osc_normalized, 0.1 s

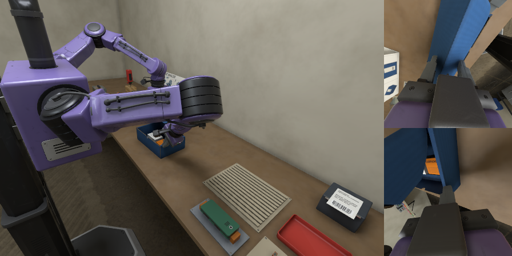R 415 -70 83, -3 58 -82, 5 -81 -58, 0. L 471 83 197, 1 0 -100, -97 -23 -1, 52. Base. Camera 31 -711 563, 57 68 -46, 78 -63 5

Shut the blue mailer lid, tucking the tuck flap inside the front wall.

[0.000, 0.000, 0.000, 0.000, 0.000, 0.000, 1.00, -0.042, -0.003, -0.061, 0.006, -0.027, -0.059, -0.09, 0.000, 0.000, 0.000]
